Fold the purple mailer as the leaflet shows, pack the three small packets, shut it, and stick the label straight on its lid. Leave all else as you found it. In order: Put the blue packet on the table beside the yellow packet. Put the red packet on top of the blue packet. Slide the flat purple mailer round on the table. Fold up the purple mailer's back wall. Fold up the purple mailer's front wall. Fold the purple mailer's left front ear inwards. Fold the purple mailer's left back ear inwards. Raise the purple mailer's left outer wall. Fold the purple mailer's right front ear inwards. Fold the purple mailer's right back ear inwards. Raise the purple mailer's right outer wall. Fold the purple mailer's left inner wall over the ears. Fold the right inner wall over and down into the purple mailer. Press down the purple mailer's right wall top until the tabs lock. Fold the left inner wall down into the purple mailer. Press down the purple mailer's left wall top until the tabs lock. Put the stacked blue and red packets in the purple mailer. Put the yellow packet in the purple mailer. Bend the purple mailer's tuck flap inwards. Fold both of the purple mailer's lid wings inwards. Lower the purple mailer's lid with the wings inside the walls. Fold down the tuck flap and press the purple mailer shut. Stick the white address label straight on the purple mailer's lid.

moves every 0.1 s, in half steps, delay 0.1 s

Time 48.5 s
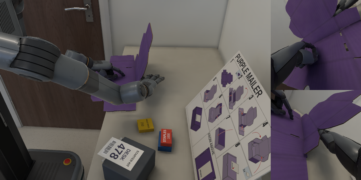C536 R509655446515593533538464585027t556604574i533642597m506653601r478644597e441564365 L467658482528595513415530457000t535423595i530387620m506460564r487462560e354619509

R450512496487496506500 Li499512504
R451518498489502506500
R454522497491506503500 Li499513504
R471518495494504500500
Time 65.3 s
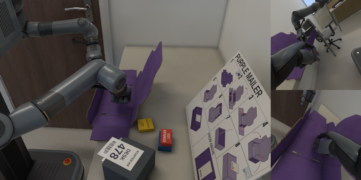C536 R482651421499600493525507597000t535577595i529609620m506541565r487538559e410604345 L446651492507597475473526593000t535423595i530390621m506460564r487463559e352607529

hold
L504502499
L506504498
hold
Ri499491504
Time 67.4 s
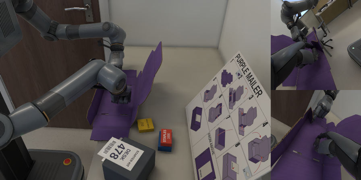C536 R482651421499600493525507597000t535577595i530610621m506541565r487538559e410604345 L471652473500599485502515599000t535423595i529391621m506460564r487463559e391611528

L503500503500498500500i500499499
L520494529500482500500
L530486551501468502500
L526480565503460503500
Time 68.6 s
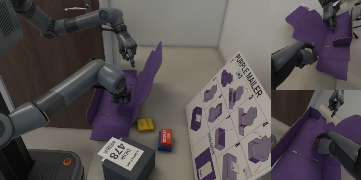C536 R482651421499600493525507597000t535577595i530610621m506541565r487538559e410604345 L489636494502600496434505575000t535423595i529390621m506460564r487463559e388609531

L559516482506460504500
L535548473505470502500
L501566472502482499500
L456552483499498496500
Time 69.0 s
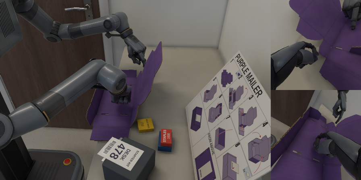C536 R482651421499600493525507597000t535577595i530610621m506541565r487538559e410604345 L498642490500600499416501554000t535423595i529390621m506460564r487463559e395611525

L430528492498512494500
L434504491499526496500
L449494479498534501500
L467498460499538503500
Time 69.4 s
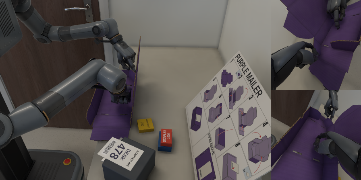C536 R482651421499600493525507597000t535577595i530610621m506541565r487538559e410604345 L485645487504600498423504564000t535423595i530390621m506460564r487463559e382613526

L484504448500536500500
L503508442500530500500
L518512441501522502500e544508481
L527516450499512503500e542510473
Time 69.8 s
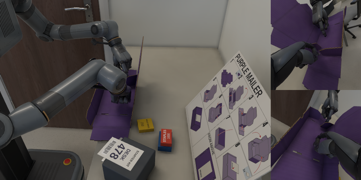C536 R482651421499600493525507597000t535577595i530610621m506541565r487538559e410604345 L482646476503600498441504581000t535423595i529391621m506460564r487463559e385611528

Ri499494502 L529514462
L519510481i500498500
hold
hold
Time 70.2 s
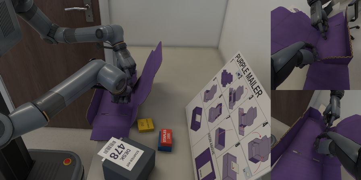C536 R482651421499600493525507597000t535577595i530610620m506541565r487538559e410604345 L486648469502600497444503583000t535423595i530390621m506460564r487463559e392613523

Ri499493503 L503502503i500498499
Li500497499
hold
R495528498 L504502505i500498499
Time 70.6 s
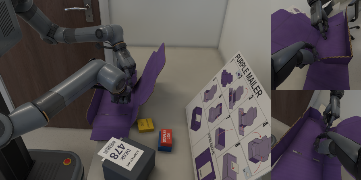C536 R482651421499600493525507597000t535577595i530610621m506541565r487538559e410604345 L486648469502600497444504582000t535423595i530388620m506460564r487463559e392613523

hold
L505504502i500500499
L504504501
Ri499494502 Li500501500
L499498509i500503500
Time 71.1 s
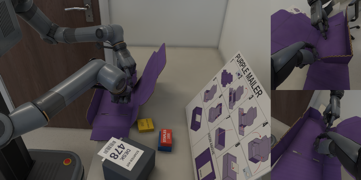C536 R482651421499600493525507597000t535577595i529610621m506541565r487538559e410604345 L486648470502600497443504582000t535423595i530388620m506460564r487463559e392613524

L488486538
L474478562i500502500
L468484566i500501501
Ri499494501 L462496562497498499500
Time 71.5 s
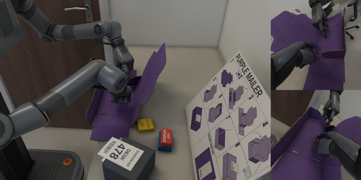C536 R482651421499600493524507597000t535577595i529610621m506541565r487538559e410604345 L483645477502600497443504582000t535423595i529391620m506460564r487463559e387611528

L459506558491494492500i500500501
R494528494 L458512557485492488500i500499500
Ri499493502 L455516555480490484500
Ri499494502 L453518554479490482500e402500480
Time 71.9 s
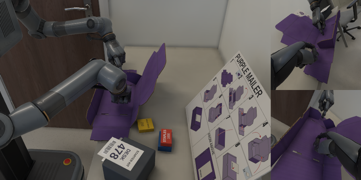C536 R482651421498600493524507597000t535577595i530610620m506541565r487538559e410604345 L474645489508599490441512580000t535423595i529391621m506460564r487463559e371609532

Ri499495503 L448522547479490482500e407500468
R494528496 L444526534479488482500
Ri499494503 L437532515479488482500
Ri499493502 L432538500477490482500
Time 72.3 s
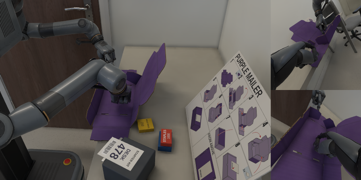C536 R482651421498600493525508597000t535577595i530611620m506541565r487538559e410604345 L462649499524594475438534571000t535423595i530390620m506460564r487463559e350608526

L434538493477490482500
L443534494482490485500
Ri499493503 L469520496491494492500
hold
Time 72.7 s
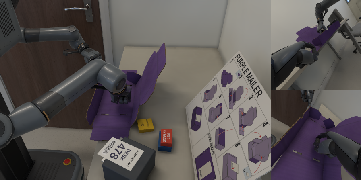C536 R482651421499600493525507597000t535577595i530610620m506541565r487538559e410604345 L448656498539585463439553559000t535423595i530390620m506460564r487463559e333607513

hold
hold
L503536490495500498500
L504570480491498492500
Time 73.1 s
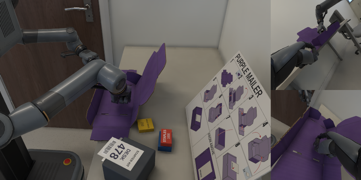C536 R482651421499600493524507597000t535577595i530610621m506541565r487538559e410604345 L447656497540584463439554558000t535423595i530390620m506460564r487463559e332607511

L516572478490496491500
L531558479492496490500
L550534481492498490500
Ri499493502 L563506485493498492500
